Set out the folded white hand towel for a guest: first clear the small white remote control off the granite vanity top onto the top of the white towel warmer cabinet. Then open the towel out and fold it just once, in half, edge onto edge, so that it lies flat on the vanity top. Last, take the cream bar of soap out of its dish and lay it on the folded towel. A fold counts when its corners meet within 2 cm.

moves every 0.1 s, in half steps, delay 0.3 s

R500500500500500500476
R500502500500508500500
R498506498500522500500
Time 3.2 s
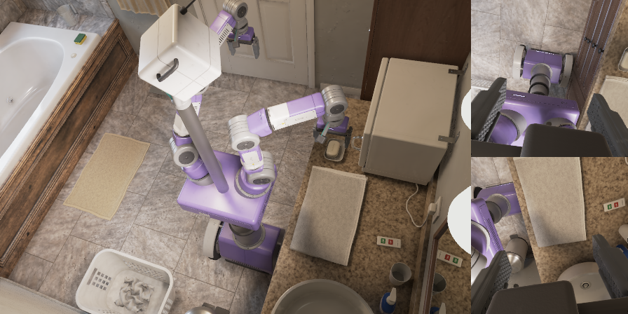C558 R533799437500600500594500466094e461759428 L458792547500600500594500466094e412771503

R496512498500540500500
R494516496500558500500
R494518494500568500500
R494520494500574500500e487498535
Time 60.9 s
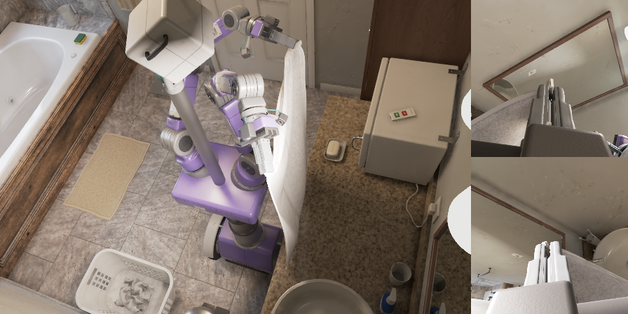C558 R485713364516532407424565509004e446746464 L510713470577501437459425448005e411763519

R652500449488472501500 L642498452473482480500
R599498469492480499500 L593500469481486487500
R545496485494488500500 L545498485491492491500
R508494499 L512496501
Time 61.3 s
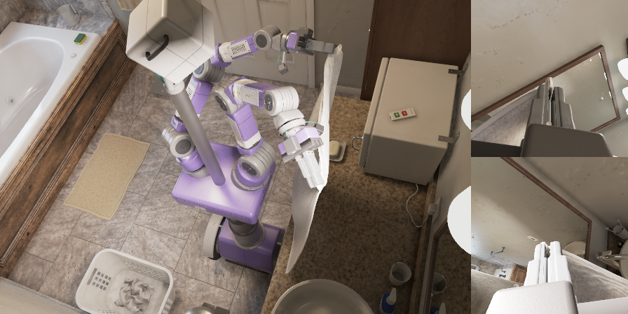C558 R517713352533527409423564491004e457741451 L540713460583481448455422457005e431766506

R498498502 L500500506
R498514502502500502500 L500514504500500502500
R500534500506502504500 L500532500504502506500
R492558499510504507500 L492558499509506513500
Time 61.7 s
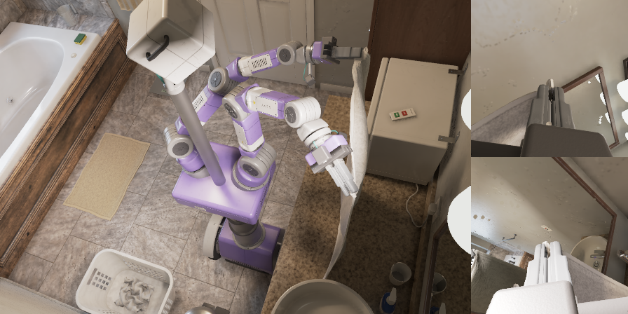C558 R532713348542523412424563481004e463739445 L554713455585471455452422460005e442770494

R480578505515506511500 L479578507515510519500
R461594511523508518500 L461594513522516528500e465504562
R443604514530510524500 L445604516527520538500e458500559
R425608516536510527500 L427608517531520542500e448494554
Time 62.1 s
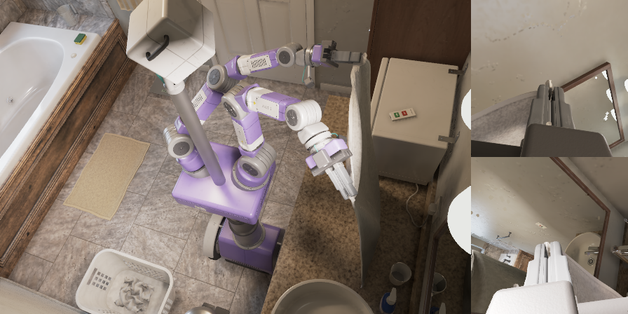C558 R531721347540528413422561485004e462740446 L553721455585477453455421458005e439770499

R412610520536512527500 L410608517531520542500e442490550
R404608521536516525500 L402610523525518544500e438492548
R402608523536520525500 L400610525519516544500e439494544
R402608523534522525500 L402610525517514543500e443498538
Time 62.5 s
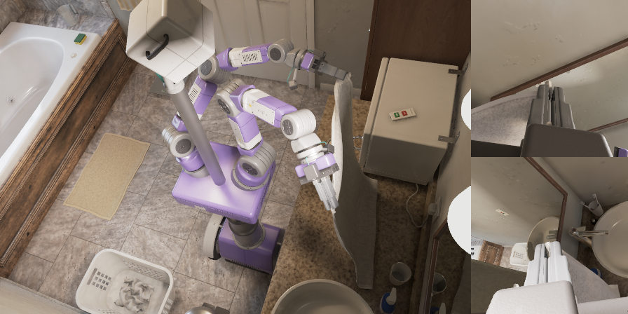C558 R520743351528552419413549502004e456740449 L542743458580508441470420448005e430770512

R402608523534524525500 L404610523515514543500e449500532
R402608521534524525500 L406608523515514545500e458502527
R404608521534522525500 L412608522515514543500e470504520
R406608521532520524500 L433610517515512541500e491510511
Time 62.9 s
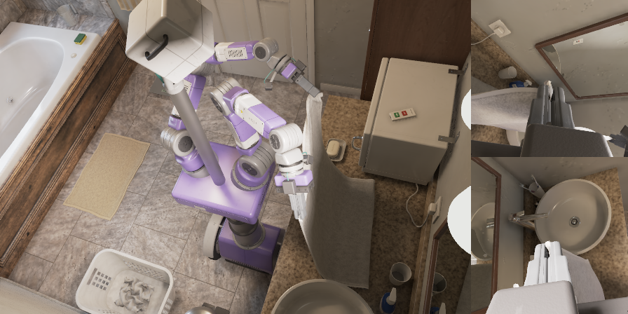C558 R498767356506574433408530524004e452742453 L521767463565541436488422438005e416769523

R412608522532518524500 L457610513513510539500e514516507
R434608525530512522500 L481608513507506535500
R456608527526506522500 L497608516502500526500
R478606524524502522500 L505610520498498522500
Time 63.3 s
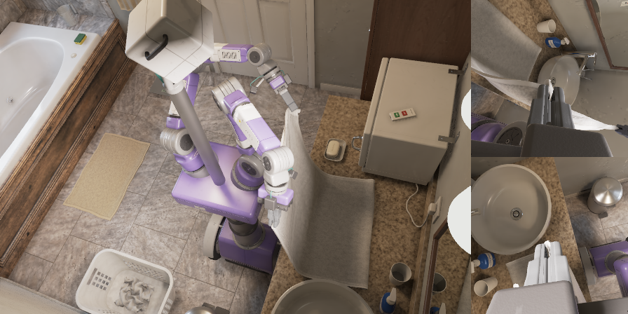C558 R477791360482588455410504544004e453741453 L502791467543564436505428431005e409771528

R494602522525500520500 L506608523498496522500
R505596520525500518500 L507608519500496522500e533544510
R507584519521500516500 L509604519500496522500e533548510
R507556517513500511500 L507596519499496520500e534544506
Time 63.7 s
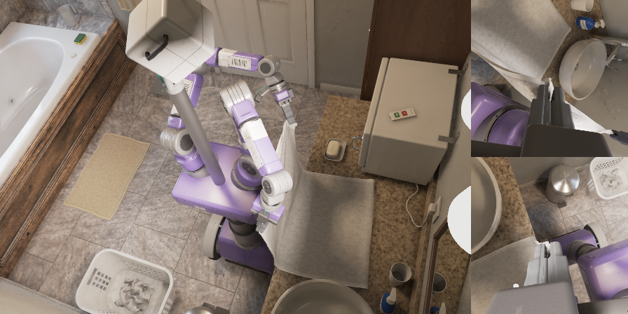C558 R466815366465591476414479547004e461740447 L500815471526573437519432429005e414777530

R507528519508500507500 L505584518499496516500e528538504
R505510514 L501558512501498510500e520528501
R501502508 L502532506502498506500
L502512502
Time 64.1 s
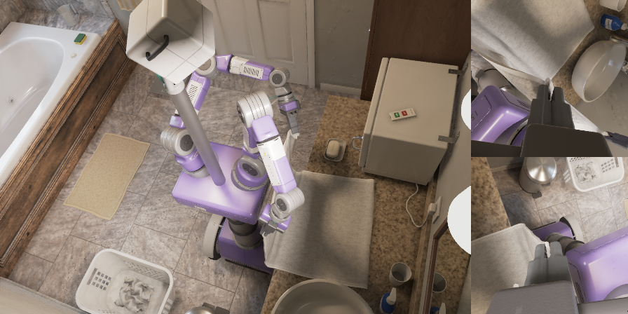C558 R467833370455589490418463543004e473740435 L502838475516576437532435430005e421787533

L500502500500500502500
L500500502
R500500500
hold
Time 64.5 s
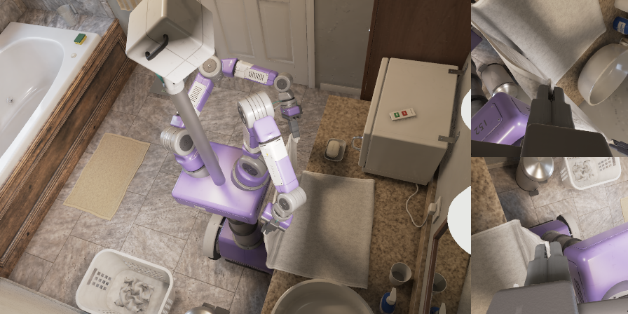C558 R468835372454588491418461542004e474740435 L502847476513577437536437431005e423792533

hold
hold
hold
hold
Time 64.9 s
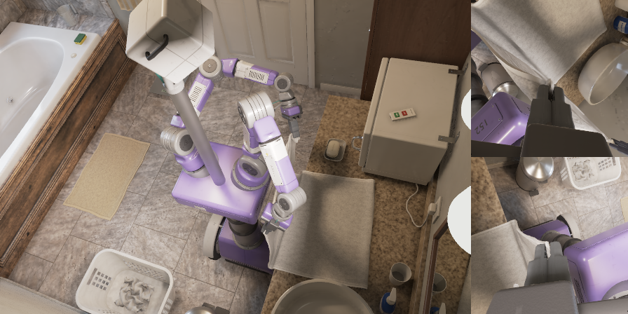C558 R468835372454588491418461542004e474740435 L502847476512577437536437431005e424792533

hold
hold
hold
hold
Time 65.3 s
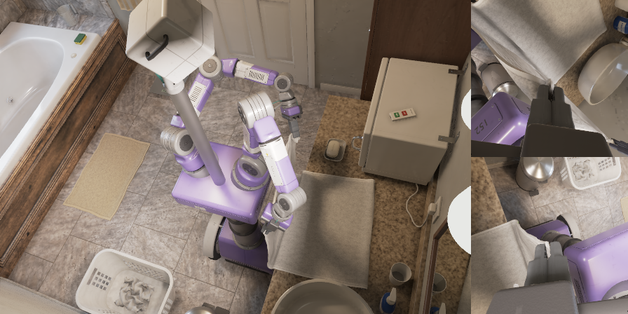C558 R468835372454588491418461542004e474740435 L502847476512577437536437431005e424792533

hold
hold
hold
hold
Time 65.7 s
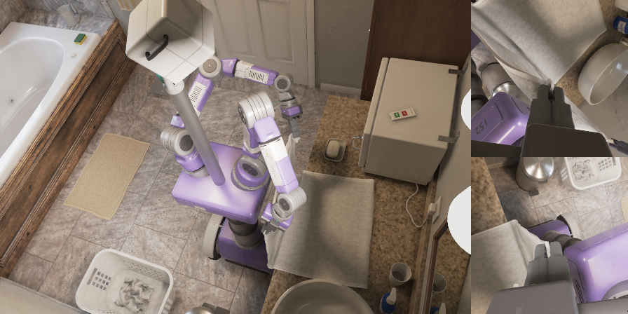C558 R468835372454588491418461542004e474740435 L502847476512577437536437431005e424792533

hold
hold
hold
hold
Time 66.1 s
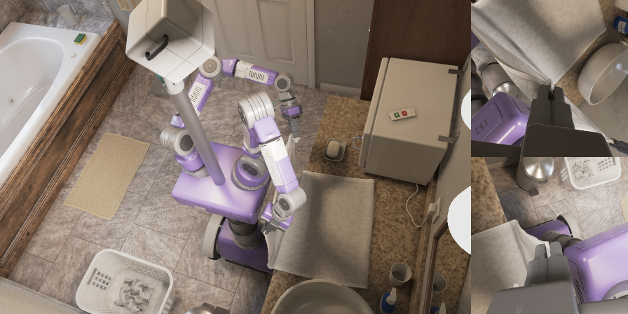C558 R468835372454588491418461542004e474740435 L502847476512577437536437431005e424792533

hold
hold
hold
hold
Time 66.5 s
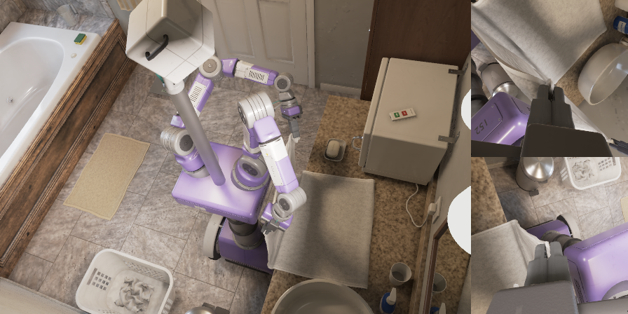C558 R468835372454588491418461542004e474740435 L502847476512577437536437431005e424792533

hold
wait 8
R502476498494502496500 L502474498498500494500
R506450496487504491500 L502446498497500488500
R506432494483504489500 L502426498497500484500
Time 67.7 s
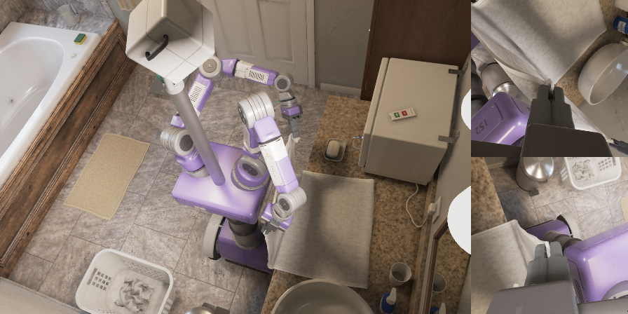C558 R468835372454588491418461542004e474740435 L502847476512577437536437431005e424792533

R508420495481504487500 L502416496495500482500
R513408493475506482500 L506400494496500478500
R515398491471506480500 L508386495494500473500e472472500
R515386491470506478500 L508376495494502471500e472476500
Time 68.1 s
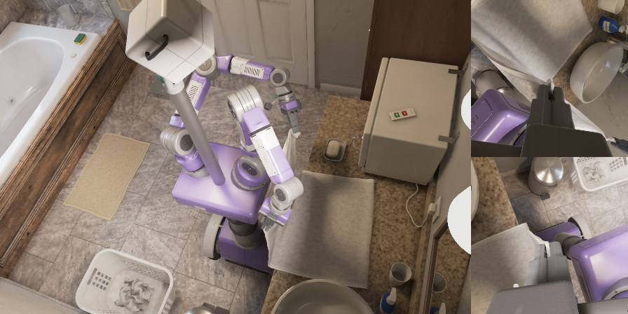C558 R469823372460590483417472548004e466739442 L503834476519574435530433432005e420788533

R515380491470508478500 L506370494492502469500e474474496
R517378489468506478500 L507366492490500467500e476474494
R521378488466502477500 L509366491490498467500e480478495
R523378488465500479500e467510516 L509366493488498467500e484480493
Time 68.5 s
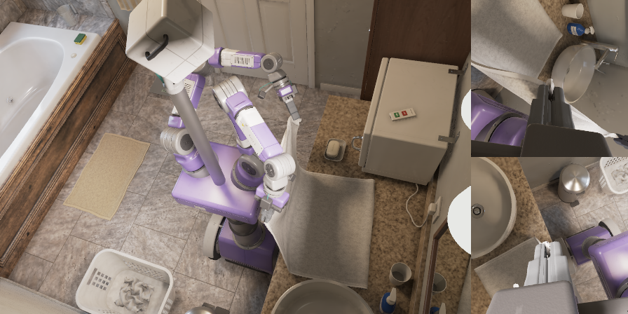C558 R473796370475589463417500556004e451742457 L505805474535565432513425435005e412779532

R523378488463498481500e471508506 L508366495486496467500e488484493
R525380486461496483500 L508366495485494465500
R529380486461494483500 L508366495483494465500
R529380486461490485500 L510366495481494464500
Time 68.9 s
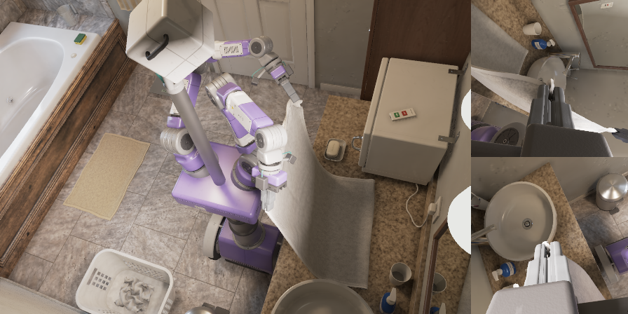C558 R477772368487581443419524554004e447744461 L506779473549551429497420441005e409775531

R529382486461490487500 L510366495481492464500
R529388488463490487500 L506372494480492466500e509490489
R527394488465490487500 L506382494482492469500e513492489
R525406488467492490500 L508396497484494471500e515492487
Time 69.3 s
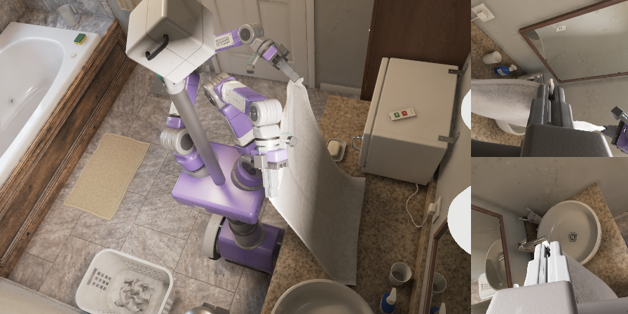C558 R483746365499563422421547539004e445745463 L508750472563527427478416450005e408772529

R521418490471494490500 L506410496486494475500e515492485
R517432491477494492500 L504426498490496479500e515494485
R515444493480494495500 L502438500491496483500e515494487
R510458495484496495500 L502452498493498487500e513494491
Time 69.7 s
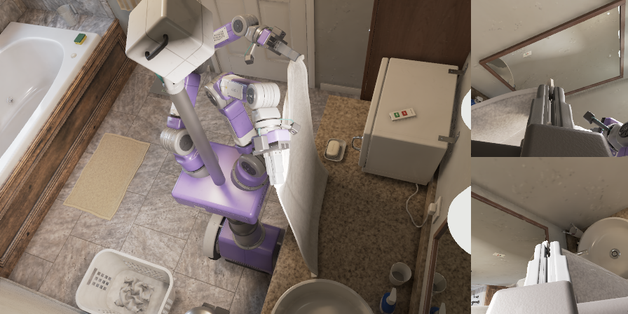C558 R489721363510539408424562518004e446745462 L510723470570501429460418460005e411769525

R506470496488498495500 L504466500495498490500e509496493
R504484498 L502482502e504498496
Le502502500
hold
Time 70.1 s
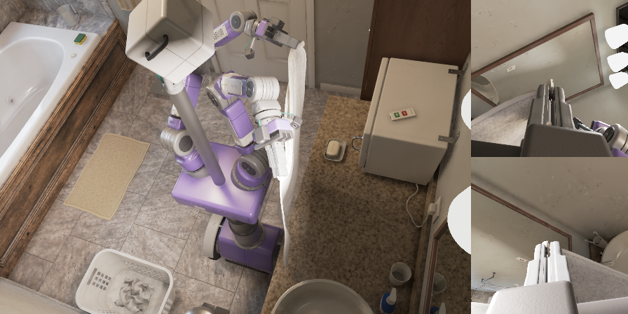C558 R492712362514529405426567509004e447744461 L510712470571491430453420463005e413767522

hold
hold
hold
hold
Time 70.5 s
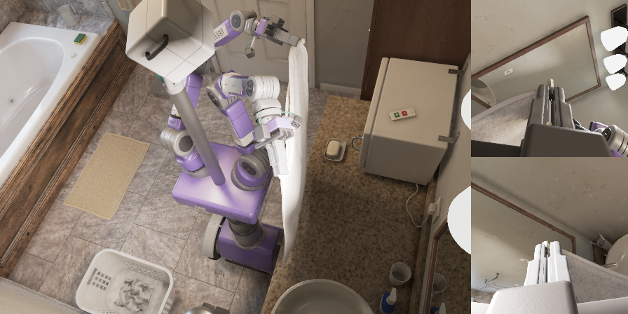C558 R492711362514527405426567508004e448744461 L511711470572489431452420463005e414767522

hold
hold
hold
hold
